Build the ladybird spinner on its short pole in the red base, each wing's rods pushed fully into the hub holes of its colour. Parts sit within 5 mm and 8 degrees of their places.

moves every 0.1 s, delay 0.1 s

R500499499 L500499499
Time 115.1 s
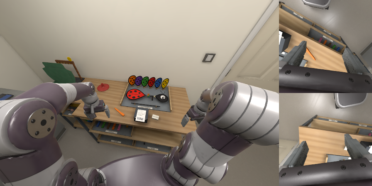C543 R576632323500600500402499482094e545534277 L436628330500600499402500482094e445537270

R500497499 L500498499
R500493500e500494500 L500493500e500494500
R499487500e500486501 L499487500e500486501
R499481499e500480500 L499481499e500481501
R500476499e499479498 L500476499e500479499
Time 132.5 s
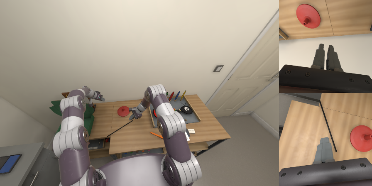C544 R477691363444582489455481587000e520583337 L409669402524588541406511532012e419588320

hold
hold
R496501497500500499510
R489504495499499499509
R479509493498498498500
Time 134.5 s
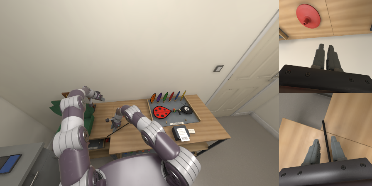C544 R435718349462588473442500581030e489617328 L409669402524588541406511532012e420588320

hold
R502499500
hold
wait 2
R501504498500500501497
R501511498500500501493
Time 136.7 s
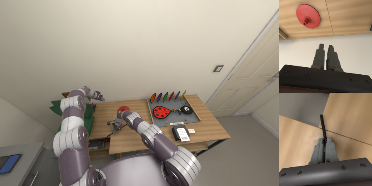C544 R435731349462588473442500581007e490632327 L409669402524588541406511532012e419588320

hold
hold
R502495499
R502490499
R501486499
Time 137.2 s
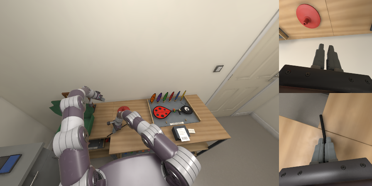C544 R435729349462588473442499581007e490629327 L409669402524588541406511532012e420588320

R501484499
R502483499
R502482499
R501485498
R501489498
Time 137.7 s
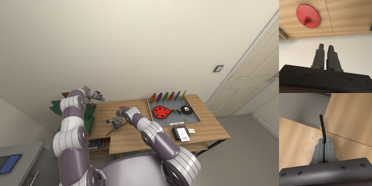C544 R435721349462588473442499581007e489620328 L409669402524588541406511532012e420588320

R501494499
hold
R502499499
hold
hold
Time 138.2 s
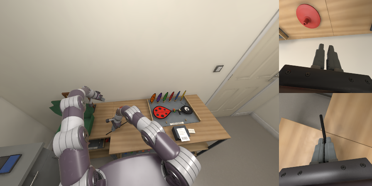C544 R435720349462588473442500581007e489618328 L409669402524588541406511532012e420588320

R502497500501498501500
R503493503503496502500
R505488507505494503500
R507484510508491505500
R509482512510489506500
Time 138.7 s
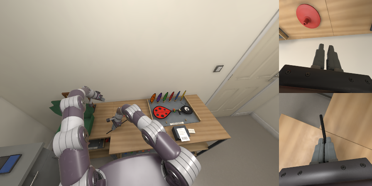C544 R436715352460588476434490575007e491613329 L409669402524588541406511532012e420588320

R509481513511488506500
R509482514512488506500
R509483514513488506500
R508483513513489505500
R508484514513489505500
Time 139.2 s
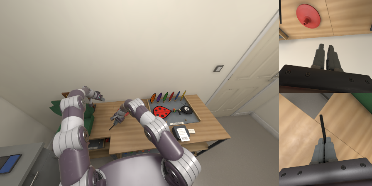C544 R440707359454588486423469556007e494605331 L409669402524588541406511532012e419588320

R509485514514489505500
R509486513514490505500
R508487513514490504500
R508488513515490504500
R508488514515490504500
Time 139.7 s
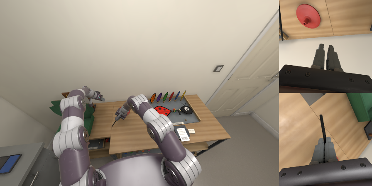C544 R444700368448585499418450529007e499597331 L409669402524588541406511532012e419588320

R508489514516491503500
R508490513516491503500e507494501 Le500503501
R508490513516491502500
R508491514516492502500
R508491513517492502500
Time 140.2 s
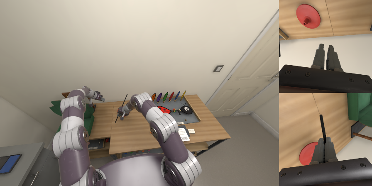C544 R448695376442580513419442499007e503593331 L409670402524588541406511532012e419588320

R508492513517492502500
R508492513517492501500
R508493514517492500500
R508494514517493500500
R508495513517493500500
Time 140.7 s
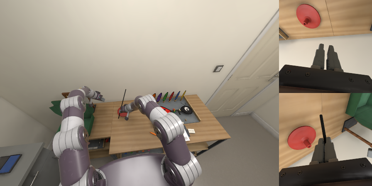C544 R451691384437572528423445468007e508594329 L409670402524588541406511532012e419588320

R508495513517493499500
R509496514517494498500
R509496514517494498500
R509498513517494498500
R509498514518494498500
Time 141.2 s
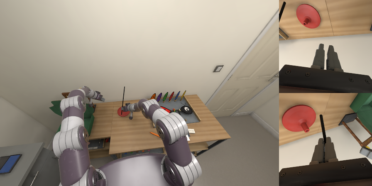C544 R456690393434562543428463441007e514602326 L409670402524588541406511532012e419588320

R508499514518494497500
R509500513517494496500
R510501513517495496500e506515503
R509501514516495496500e505517502 Le500502501
R508506512514496495500e505521501 Le500501501
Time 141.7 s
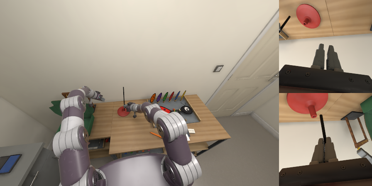C544 R460690401432551553434489426007e518610325 L409669402524588541406511532012e419587320

R506510509511497496500
R504513504506498498500
R502512501
R501507499501500500500
hold
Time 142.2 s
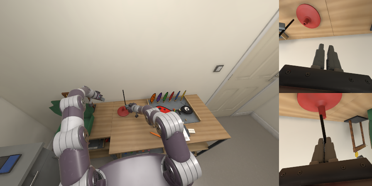C544 R462696404432547556437500423007e519618326 L409669402524588541406511532012e419587320

hold
hold
hold
hold
R497499502
R493499505
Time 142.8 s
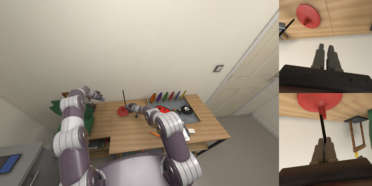C544 R461696404432547556437500423007e519619325 L409669402524588541406511532012e419587320

R490500508
R487500510
R486500511
R486499511
R489499508
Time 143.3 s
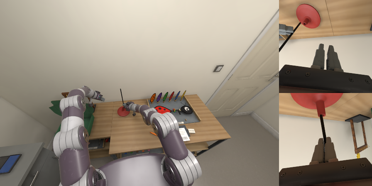C544 R453697410432547556437500423007e514624329 L409669402524588541406511532012e419587320

R493499505
R497499502
hold
R501498499
hold
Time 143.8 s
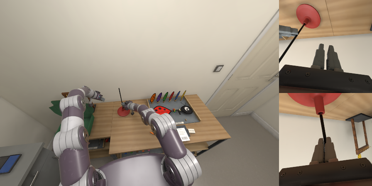C544 R451697412432547556437500423007e513625330 L409669402524588541406511532012e419587320

hold
hold
R501501499
R501503499
R500504499
R500506499
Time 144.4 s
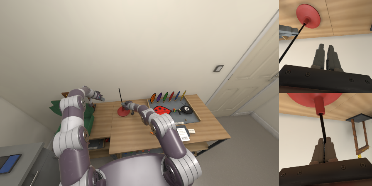C544 R451698412432547556437500423007e513626330 L409669402524588541406511532012e419587320

R501508498
R501510498
R501514499
R501518499e499518503 Le500502501
R501519499e499517504 Le500501501
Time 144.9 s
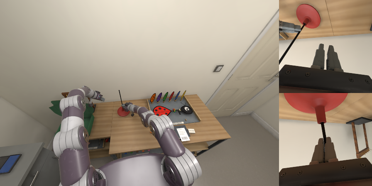C544 R451705412432547556437500423007e513632330 L409669402524588541406511532012e419587320

R501516499e499517503 Le500501501
R501511498e500513501 Le500501501
R502506498
R501502498
hold
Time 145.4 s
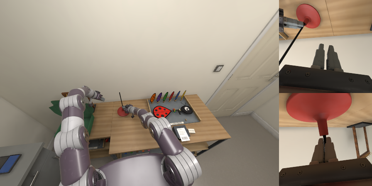C544 R451712412432547556437500423007e513639331 L409669402524588541406511532012e419586320

hold
R501499499
hold
R501499499500500500521
hold
hold
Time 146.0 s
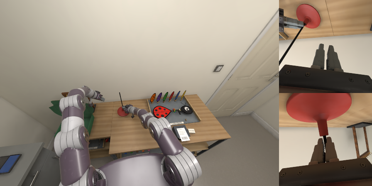C544 R451712412432547556437500423028e513640331 L409669402524588541406511532012e419586320

hold
R504497496
R508494493
R515489488
R523484482
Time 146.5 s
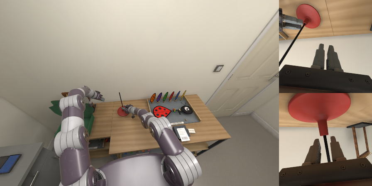C544 R453710410432547556437500423028e514635330 L409669402524588541406511532012e419586320

R532483480497502499500
R541485483492505497500
R547488489489507494500
R549491493487508493500
R549493495486509492500e515462510 Le500502501
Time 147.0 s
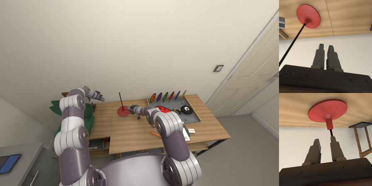C543 R474703403440558555430496429028e523614328 L409669402524588541406511532012e419586320

R550494496485510492500
R550493496485510492500
R550493495485510492500
R550492495485510492500
R550492494485510492500
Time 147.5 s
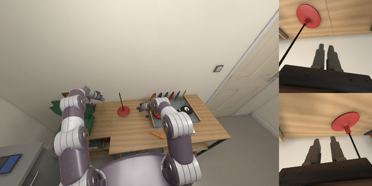C544 R497700401457577547419490443028e530600332 L409669402524588541406511532012e419587320

R550493494485510491500
R550493494485510491500
R550492493485510492500
R550492492485511492500
R551492492486511491500
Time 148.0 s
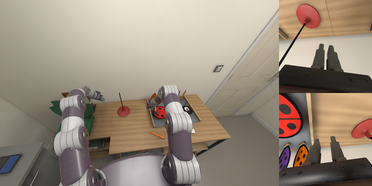C544 R526695399478593528408489464028e541584341 L409669402524588541406511532012e419587320

R552492492486510491500
R551496492485510491500 L500498497
R550506492485510491500 L499498494
R541519495488509492500 L498497490
R526532496493506494500 L497495485
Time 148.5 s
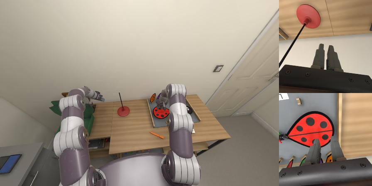C544 R552696396496600505402496483028e550590344 L408669400524588541406511532012e419585319

R513534497497503497500 L496495484
R505525498 L497496487
R501514499500500499500 L498497492
hold
hold
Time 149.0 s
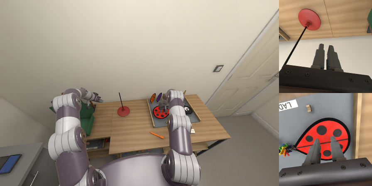C544 R557709395499600500401499487028e551601346 L407667395524588541406511532012e418580316

hold
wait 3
R499499499
hold
hold
hold
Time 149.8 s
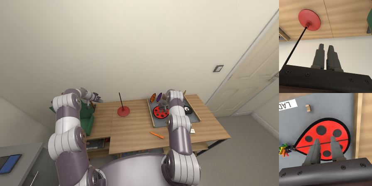C544 R557709395500600500401500487028e551601346 L407667395524588541406511532012e418580316

B500497500
B499487500
B498473500
B497461500
B497451500
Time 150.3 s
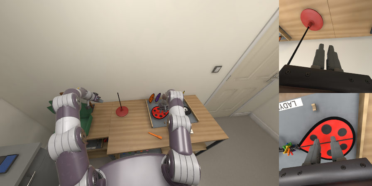C543 R559709395500600500401500487028e554601346 L409668395525588541406511532012e421580316

B497443499
B496440499
B496441500
B497445500
B497452500
